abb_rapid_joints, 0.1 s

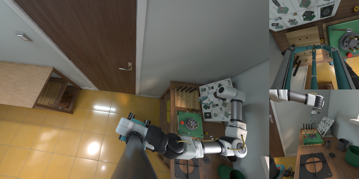R joints 62 71 -59 78 -100 92 31, 519 -507 184, 0 -1 -100, -89 46 0, 4, tips 0 -9 199, 7 4 199, -8 4 199. Torso joints 438. Base. Camera 34 10 1137, 34 15 -93, 39 -92 -1
MoveAbsJ [62.1,71.1,-58.6,77.7,-100.4,92.2,31.3], vmax, fine, tool0;
g_MoveTo 4.5;
Set_thumb [0.0,-9.2,199.0];
Set_index [6.6,3.6,199.3];
Set_middle [-8.1,4.4,198.8];
Set_torso [437.6];
Set_base [0.0,0.0,0.0];

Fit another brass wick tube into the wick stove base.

MoveAbsJ [57.6,82.0,-57.9,90.0,-94.5,89.6,35.6], vmax, fine, tool0;
g_MoveTo 0.0;
Set_thumb [0.0,-1.9,196.7];
Set_index [-3.7,-2.5,195.3];
Set_middle [1.7,-0.9,195.6];
Set_base [-0.1,0.2,0.0];
